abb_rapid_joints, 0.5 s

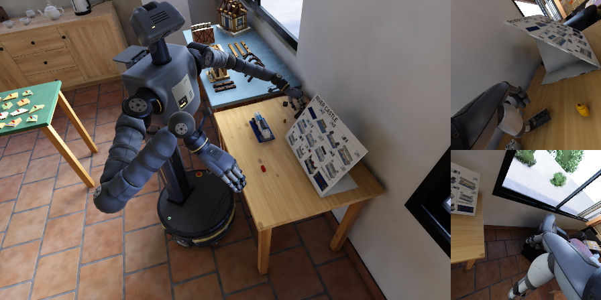R joints 63 68 -30 123 72 -98 42, 470 -318 421, 0 0 -100, 100 0 0, 96, tips 15 -12 123, 21 106 124, 4 106 125, -13 107 122, -28 104 102. L joints -6 59 -6 67 137 -31 -87, 502 544 53, 41 -12 -91, -87 25 -42, 31, tips 15 -24 124, 23 -71 125, 6 -69 125, -10 -40 66, -21 -39 59. Torso joints 706. Base. Camera 738 -739 1075, -35 58 -73, 90 44 -8
T_ROB_R: MoveAbsJ [62.7,67.7,-30.4,123.2,71.6,-98.5,42.5], vmax, fine, tool0;
T_ROB_R: g_MoveTo 96.0;
T_ROB_R: Set_thumb [14.9,-12.0,123.1];
T_ROB_R: Set_index [21.1,105.7,124.2];
T_ROB_R: Set_middle [3.9,106.3,125.3];
T_ROB_R: Set_ring [-12.5,106.7,121.6];
T_ROB_R: Set_little [-28.1,104.4,102.2];
T_ROB_L: MoveAbsJ [-6.0,58.6,-6.2,67.2,136.8,-31.0,-87.3], vmax, fine, tool0;
T_ROB_L: g_MoveTo 31.2;
T_ROB_L: Set_thumb [15.5,-23.9,124.3];
T_ROB_L: Set_index [23.3,-70.8,124.9];
T_ROB_L: Set_middle [6.4,-69.4,125.4];
T_ROB_L: Set_ring [-9.8,-40.2,65.8];
T_ROB_L: Set_little [-21.1,-39.2,59.4];
Set_torso [706.3];
Set_base [0.0,0.0,0.0];

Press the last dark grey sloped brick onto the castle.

T_ROB_L: MoveAbsJ [-2.4,54.0,-6.4,61.2,135.0,-33.8,-91.3], vmax, fine, tool0;
T_ROB_L: g_MoveTo 17.4;
T_ROB_L: Set_thumb [14.9,-30.8,124.3];
T_ROB_L: Set_index [23.3,-64.8,124.9];
T_ROB_L: Set_middle [6.4,-59.7,125.4];
T_ROB_L: Set_ring [-9.9,-40.3,65.2];
T_ROB_L: Set_little [-20.9,-39.2,59.5];
Set_base [0.1,0.0,0.0];
